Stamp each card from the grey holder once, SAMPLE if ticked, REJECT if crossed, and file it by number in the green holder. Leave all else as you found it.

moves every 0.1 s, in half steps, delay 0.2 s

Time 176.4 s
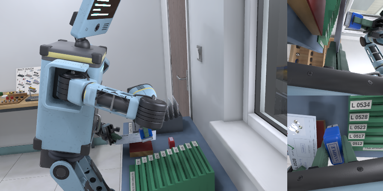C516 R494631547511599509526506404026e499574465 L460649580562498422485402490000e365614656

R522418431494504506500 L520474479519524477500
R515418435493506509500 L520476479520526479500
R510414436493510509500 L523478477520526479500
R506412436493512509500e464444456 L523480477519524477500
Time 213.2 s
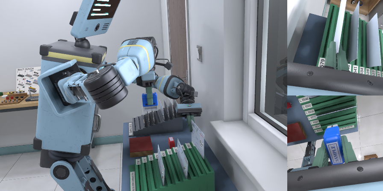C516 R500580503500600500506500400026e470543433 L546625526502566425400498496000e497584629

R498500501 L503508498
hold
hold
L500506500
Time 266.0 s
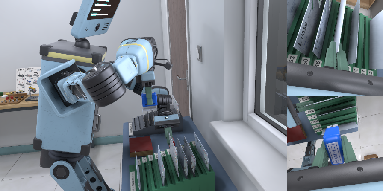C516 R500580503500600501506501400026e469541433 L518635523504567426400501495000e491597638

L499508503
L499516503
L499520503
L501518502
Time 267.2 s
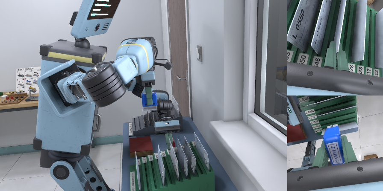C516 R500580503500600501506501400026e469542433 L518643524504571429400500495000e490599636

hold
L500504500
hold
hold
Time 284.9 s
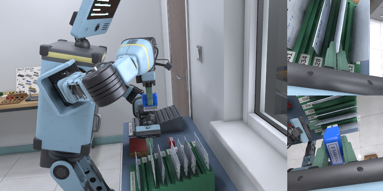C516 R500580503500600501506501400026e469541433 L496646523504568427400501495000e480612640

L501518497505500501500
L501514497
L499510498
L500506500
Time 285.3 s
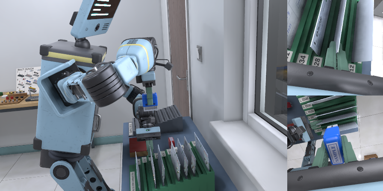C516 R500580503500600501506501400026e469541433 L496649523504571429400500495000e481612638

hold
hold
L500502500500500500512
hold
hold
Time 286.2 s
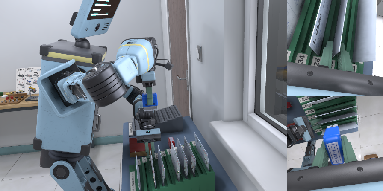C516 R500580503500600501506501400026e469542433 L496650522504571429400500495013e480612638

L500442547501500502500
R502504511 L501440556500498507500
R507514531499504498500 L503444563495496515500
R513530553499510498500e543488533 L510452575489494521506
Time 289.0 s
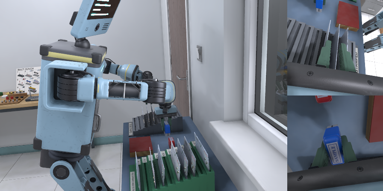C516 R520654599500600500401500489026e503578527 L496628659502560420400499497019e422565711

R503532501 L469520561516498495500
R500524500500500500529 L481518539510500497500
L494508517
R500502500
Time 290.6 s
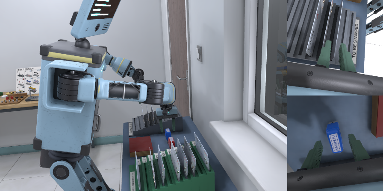C516 R521650599500600500400500492055e505574524 L487633676507570429400505495019e418553712

R506484394e518482394
R506486405e509484406
R504498428e500490430
R501504455
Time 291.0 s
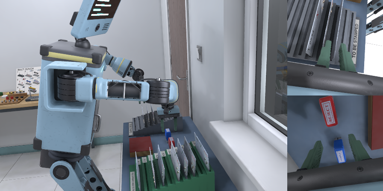C516 R522646579500600500400500493055e509570503 L487633676507570429400505495019e418553712

hold
R501502497
R501500502500502500500
hold
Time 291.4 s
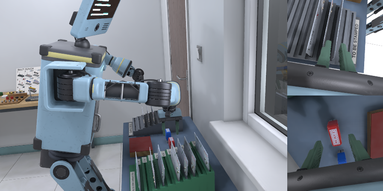C516 R523646571500600500400500493055e508569497 L487633676507570429400505495019e418553712

R500500500
R501512502 L500514500500498500500
R500532504 L498538501
R501550506500498500500 L497556499
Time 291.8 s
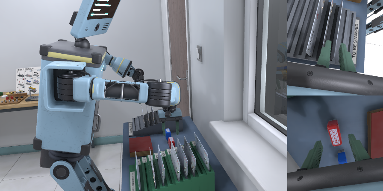C516 R523646571500600500400500494055e508570497 L487633676508571429400506495019e418553712

R502560503 L500560500499498498500
R500556500 L500556500
R499544498 L498544501500500500500
R500530500 L498528501
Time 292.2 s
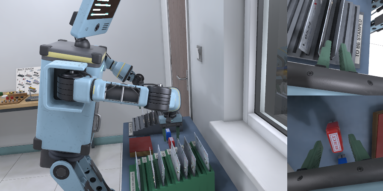C516 R523657572500600500400500493055e507577500 L487645676509570429400506493019e420562712

L500512500
hold
hold
R500500500500500500460 L500500500500500500482
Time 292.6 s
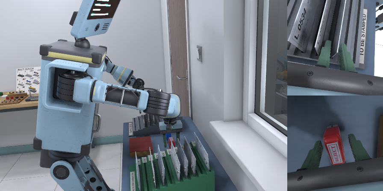C516 R523662572500600500400500493055e506579501 L487650676508570429400506494019e420566711

R500500500500500500460
R500500500500500500460
R500500500500500500460
hold
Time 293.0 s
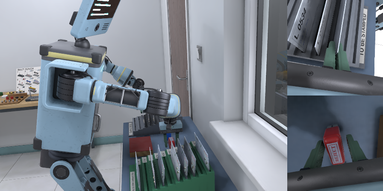C516 R523662572500600500400500493033e506579501 L487650676509570429400506494001e420566711

hold
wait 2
L498480501
L497460499
L497452499
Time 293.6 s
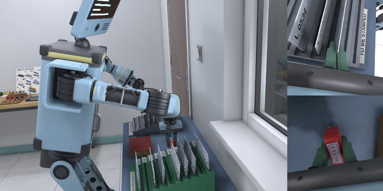C516 R523662572500600500400500493026e506580501 L487650676509570429400506494000e420564711

R500498500 L497456495501500502500
R500482500 L496466477500496507500
R499464498e508474493 L491480454498492513500
R495458496500494500500 L486488429498488520500
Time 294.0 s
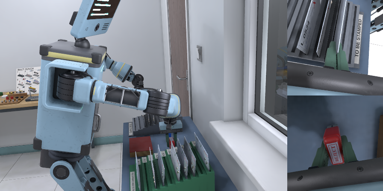C516 R523662572500600500400500493026e507579500 L486640675508571430400505493000e418556712

R490458492500484500500 L482490408495484526500
R485458486500474500500 L482490399492482530500
R480454479500468500500 L481492397492480530500
R478452478500464500500 L483496401490480529500
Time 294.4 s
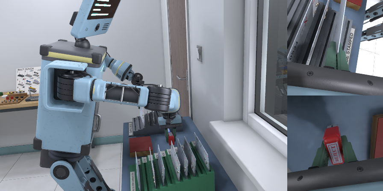C516 R522653570500600501401500485026e508572497 L483637658503569428402487483000e419556712

R479452480500462500500 L484498403488480530500
R479452480498462501500 L485498409487478529500
R478452478498464501500e500462477 L486498415484478528500
R479452480500464500500e499462475 L484500419483480526500e512542493
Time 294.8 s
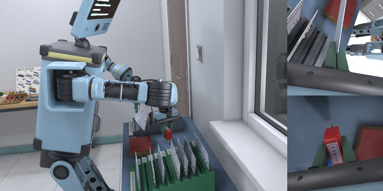C516 R517642566500600500409500458026e508566490 L479636636499564423411464471000e420566711

R479452480500464500500e496466474 L486502422482480525500
R480452479500464500500 L489502427481478523500
R482450481500464500500 L488504433481476523500
R480452479500464500500 L486506438480476521500
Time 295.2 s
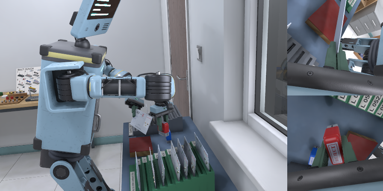C516 R512632561500600500424500435026e508558484 L476636618500553415426443464000e423575710

R479456480500466500500 L488506442479478520500
R478468483500476500500 L489508446478476518500
R478480487500484500500 L489508451478474518500
R479498496500490500500 L489508458478476518500
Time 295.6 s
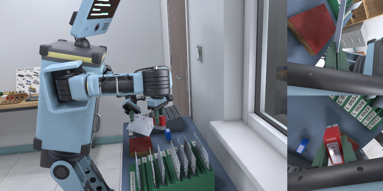C516 R508621557500600501444500417026e506553479 L473637604508540409443427463000e422585707

R481510507500490500500 L488508461477476516500
R482518513500490500500 L487510466478474513500
R484518516500490500500 L486512469479474512500
R484518516502492499500 L485512471479474512500
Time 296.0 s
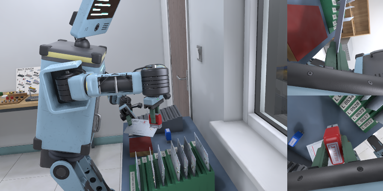C516 R504622556500600501451501413026e506553480 L471639595521526406460414468000e415595702

R486518515502492499500 L486512473478472513500
R484518516501490502500 L484514477479472512500
R487516517500490500500e506504522 L483516480479472512500
R487516517500490500500e506502522 L483518482479472512500
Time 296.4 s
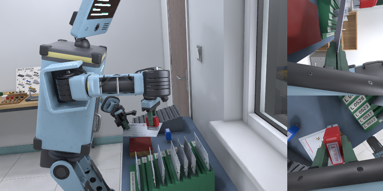C516 R500626560500600501457501410026e507556484 L468642589539513409476406476000e399606693

R485516518500490500500 L481518488481472511500
R485518518500490500500 L479520489481470511500
R484518516500490500500 L478524490481470511500
R484516516500488500500 L478530490481472511500
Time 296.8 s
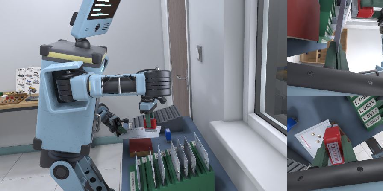C516 R497629564500600501465501406026e509558489 L464646585557504418489402487000e378612676

R484516516502488499500 L480534493484474512500
R485516518500490500500 L484538496489482509500
R485516518500490500500 L490538499493490504500
R487516517500490500500 L496536500497494502500
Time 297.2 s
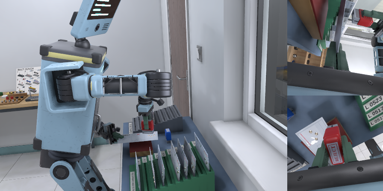C516 R493633567500600502473501404026e509560493 L459653584573500431499400499000e364613658

R484516516500490500500 L498530501
R484514516499490498500 L500516500
R484514516499490498500
R484514516500490500500
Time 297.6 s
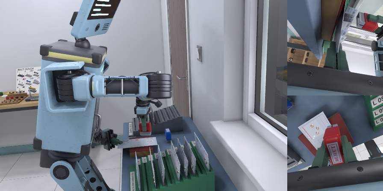C516 R490637571500600501480501402026e509563499 L459660584575499434500400501000e364615653

R482516517500490500500
R482516517500490500500
R484514516500488500500
R484514516499488498500
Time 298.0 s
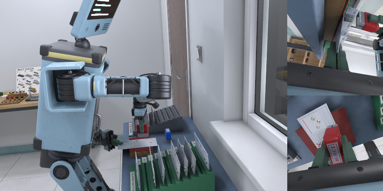C516 R486640575500600501488501401026e509565504 L459660584575499434500400501000e364615653

R482514517497490499500
R481514516498490501500
R483516515500490500500
R484516516500490500500
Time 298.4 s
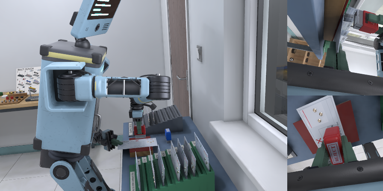C516 R483643579501600500497500400026e509567510 L459660584575499434500400501000e364615654

R486516515500490500500
R487518513500492500500
R490518511500494500500
R494512506
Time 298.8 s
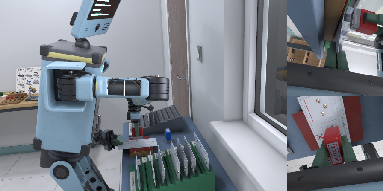C516 R479647582501600499504499400026e508570514 L459660584575499434500400501000e364615654

hold
hold
hold
R501516502
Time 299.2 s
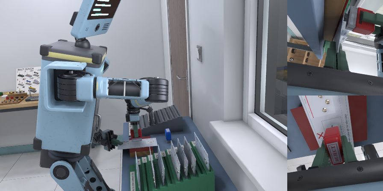C516 R478649583501600499506499400026e508571515 L459660584575499434500400501000e364615654

R500532504
R500536504
R501534502
R502532499e495512508
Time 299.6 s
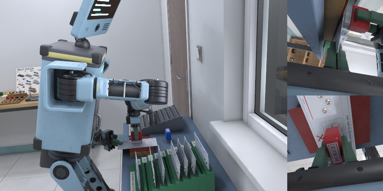C516 R478655584500600499506499400026e507574516 L459660584575499434500400501000e364615654

R502532499
R502522499
hold
hold
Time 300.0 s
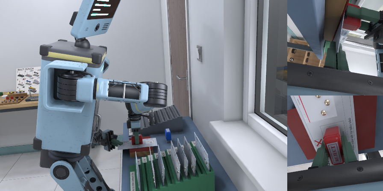C516 R478659584500600499506499400026e506576517 L459660584575499434500400501000e364615653

R500490500
R501468497501500497500
R501454495
R503452486 L500496500
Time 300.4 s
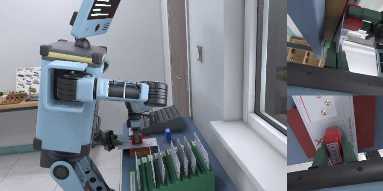C516 R478655584500600500507500400026e507574517 L459660584575499434500400501000e364615653

R511446463502496499500 L500482500
R520444439502494499500 L501466497501502497500
R523442426 L500460493504508491500
R526442422501496502500 L500460488507512484500
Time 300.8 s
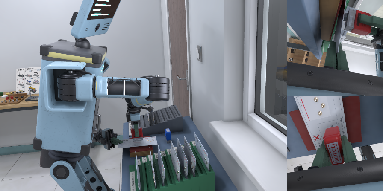C516 R481644576502600501509501400026e509566507 L459656583574499433499400501000e363613655

R527438424 L502464485509516476500
R525436425499496503500e488444409 L505466481509518472500
R523434426 L508468481510520471500
R524434427 L508472481513520471500
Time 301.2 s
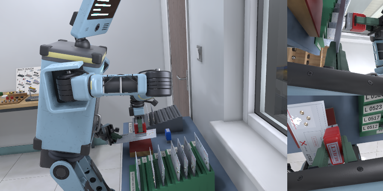C516 R487630559501600501511501401026e508555486 L459648580566492425482402495000e367614661

R523432426498500501500 L509474480512520470500
R520430428497502502500 L511476479510520471500
R518428429 L511478479511520472500
R518428429498502501500 L511478479513520471500
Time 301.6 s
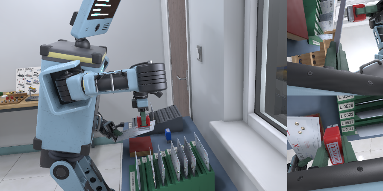C516 R491615543499600501511501401026e501545467 L461642576551486415460409491000e377618667

R516428430e443466427 L513478478513520471500
R514428429500504500500e438470432 L516478476514520473500
R514430429499504498500e438478435 L516480476516520472500
R513434425499504498500e435490438 L516482476516518472500
